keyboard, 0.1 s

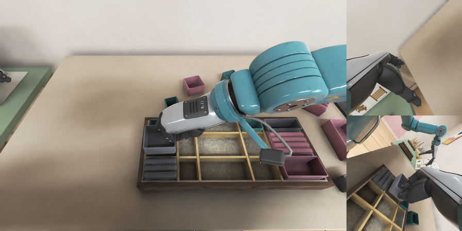R 4 311 169, -15 97 17, -99 -15 0, 0, tips 15 41 124, 20 52 126, 5 54 125. L -427 268 253, 0 100 0, 0 0 -100, 96, tips 15 12 123, 21 -106 124, 4 -106 125. Base. Head 0 54. Camera 394, 0 81 59, 100 0 0

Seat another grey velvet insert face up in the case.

R> f7
